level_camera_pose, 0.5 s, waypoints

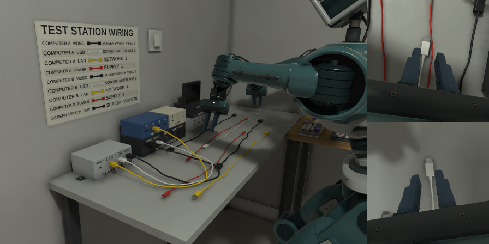R 437 345 1631, 23 87 44, 89 -1 -46, 23. L 106 345 1114, -28 86 -43, -83 0 55, 23. Base. Camera 420, 0 27 96, 100 -1 0
R609586658523587544589499454023 L527586529472586457417500555023 B500500500

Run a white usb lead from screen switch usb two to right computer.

R611598662527587542585499447023 L525598524473586457416500554023
